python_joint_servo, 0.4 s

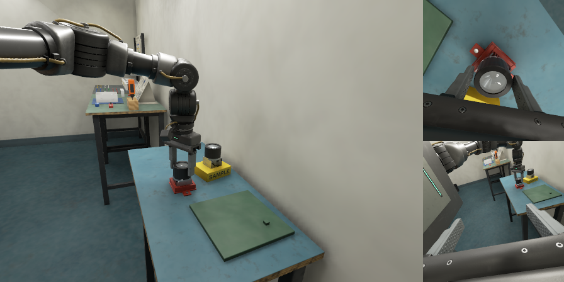R joints 53 50 -39 142 -44 17 -91, 331 -69 306, -15 96 -22, 99 15 -2, 110. L joints 99 71 -113 70 -78 8 129, 444 662 67, 0 -1 -100, -65 76 0, 66. Torso joints 700. Camera 385 27 391, 22 92 -34, 98 -21 5
right.servo_j([0.927, 0.868, -0.674, 2.479, -0.765, 0.302, -1.593])
right.gripper.move(0.110)
left.servo_j([1.735, 1.246, -1.975, 1.215, -1.354, 0.141, 2.257])
left.gripper.move(0.066)
torso.move(0.700)

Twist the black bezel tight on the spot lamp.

right.servo_j([0.916, 0.869, -0.677, 2.478, -0.765, 0.299, -1.607])
left.servo_j([1.706, 1.246, -1.944, 1.207, -1.354, 0.130, 2.764])
left.gripper.move(0.051)
torso.move(0.704)
